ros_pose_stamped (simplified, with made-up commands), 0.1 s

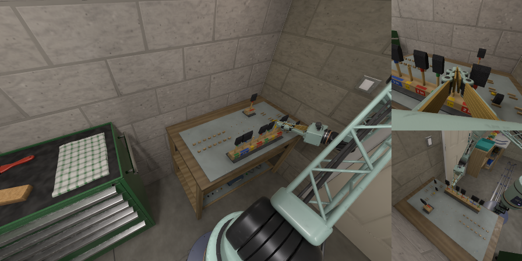R 443 -704 179, 94 26 -24, 27 -96 0, 1. Base. Camera 52 171 860, 63 -34 -70, -48 -88 0
pose: {position: {x: 0.4434, y: -0.7037, z: 0.1787}, orientation: {x: -0.780, y: -0.106, z: -0.611, w: 0.083}}
gripper: {position: 0.0011}
base: {forward: 0.0000, left: 0.0000, turn_left: 0.000}

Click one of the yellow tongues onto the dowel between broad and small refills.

pose: {position: {x: 0.4434, y: -0.7037, z: 0.1743}, orientation: {x: -0.780, y: -0.106, z: -0.611, w: 0.082}}
gripper: {position: 0.0261}
